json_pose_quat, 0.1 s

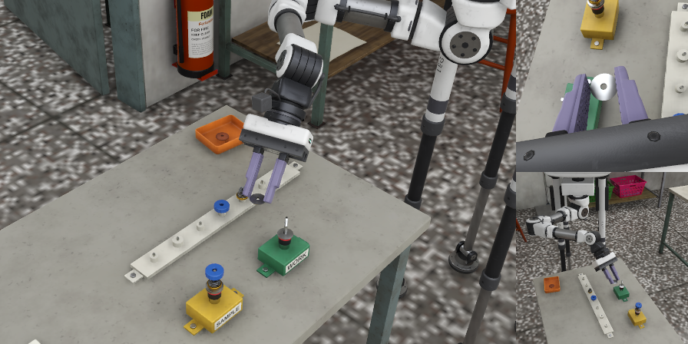R 831 200 128, 56 46 -69, 64 -77 1, 26. Base. Camera 1287 1010 909, -38 -68 -62, -89 46 4
{"arm": {"position": [0.831, 0.200, 0.128], "rotation": [0.133, -0.862, -0.315, -0.374], "gripper": 0.026}, "base": [0.000, 0.000, 0.000]}

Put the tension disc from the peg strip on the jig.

{"arm": {"position": [0.800, 0.236, 0.127], "rotation": [0.165, -0.836, -0.380, -0.360], "gripper": 0.019}}
